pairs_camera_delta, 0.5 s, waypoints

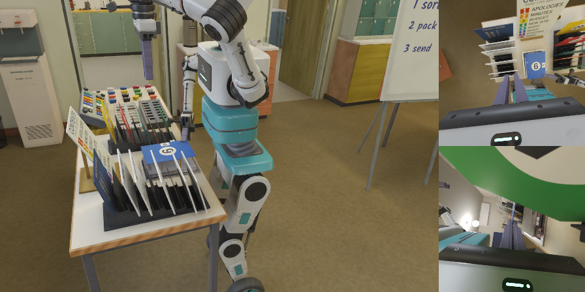R -164 -19 1384, 2 50 -86, -3 86 50, 1. L -221 -223 950, -3 88 48, -35 -46 82, 14. Base. Camera 1540, 3 -87 -49

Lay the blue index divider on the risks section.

R: position x=+0 y=+14 z=+7 rotation rx=+3.7 ry=-0.6 rz=+1.6 grip=-1 | L: rotation rx=+0.0 ry=+0.1 rz=-0.1 | base forward=+0 left=+0 turn_left=+0.0
